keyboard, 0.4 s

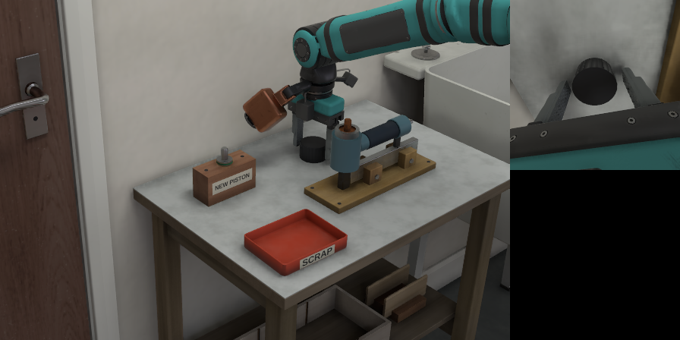R 134 829 1561, 0 100 0, 73 0 -69, 75. Camera 854, 1 49 87, 100 -1 0

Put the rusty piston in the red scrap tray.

> r93 s1 i3 q4 j2
